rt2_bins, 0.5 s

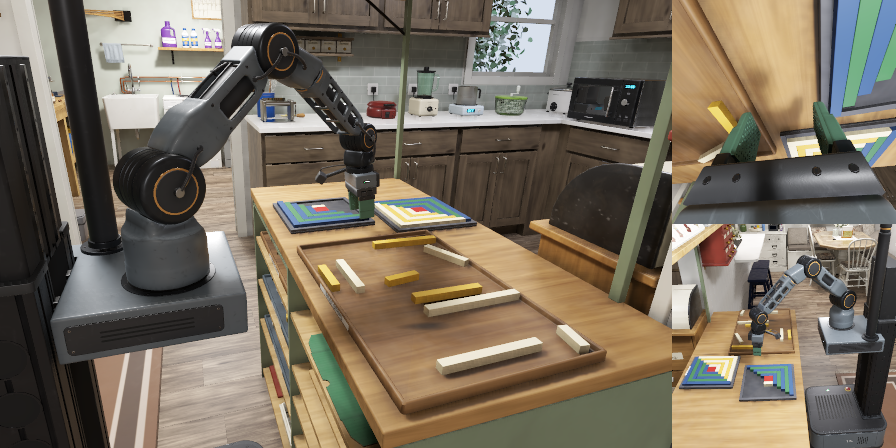R 550 232 75, 8 -1 -100, 6 100 -1, 66. Base. Camera 103 -757 435, 33 88 -35, 94 -35 2

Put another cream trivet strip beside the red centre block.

0 151 35 128 127 118 123 75 128 128 128
